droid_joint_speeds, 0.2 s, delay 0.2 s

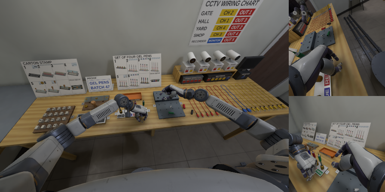R joints 23 60 -38 106 103 -26 0, 533 -180 173, 4 73 -68, 92 24 30, 10, tips 15 29 125, 15 65 126, 7 44 74, -10 40 66, -22 39 59. L joints 45 23 -67 88 77 -62 -26, 453 -31 29, -22 -3 -98, -17 99 0, 11, tips 15 -28 125, 15 -65 125, 6 -44 74, -10 -40 66, -22 -39 59. Torso joints 725. Base. Head -7 49. Camera 128 -9 654, 66 -8 -75, -12 -99 0

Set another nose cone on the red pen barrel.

[0.01, -0.01, 0.00, -0.02, 0.01, -0.01, -0.01, 0.89, 0.000, 0.000, 0.000, 0.000, 0.000, 0.000, 0.000, 0.000, 0.000, 0.000, 0.000, 0.000, 0.000, 0.000, 0.000, -0.01, -0.01, 0.00, -0.04, 0.00, 0.01, -0.03, 0.89, 0.000, 0.000, 0.000, 0.000, 0.000, 0.000, 0.000, 0.000, 0.000, 0.000, 0.000, 0.000, 0.000, 0.000, 0.000, 0.000, 0.000, 0.000, 0.00, 0.00, 0.00]
